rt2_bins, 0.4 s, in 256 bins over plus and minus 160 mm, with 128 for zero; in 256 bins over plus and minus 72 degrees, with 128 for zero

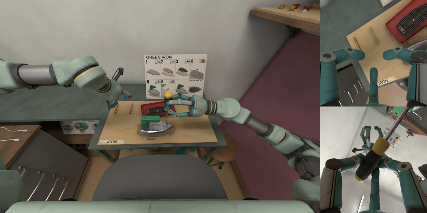R 410 -36 239, 14 99 0, -99 14 0, 21, tips 0 -28 146, 9 10 142, -10 10 142. L 486 196 197, 48 -2 -88, 1 -100 3, 40, tips 0 28 132, 24 -14 133, -24 -14 133. Base. Camera 104 0 561, 67 0 -75, 0 -100 0

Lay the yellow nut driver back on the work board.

0 128 128 131 128 128 128 244 128 128 127 128 128 128 128 128 128 128 128 128 128 128 128 184 128 128 128 128 128 128 128 128 128 128 128 128
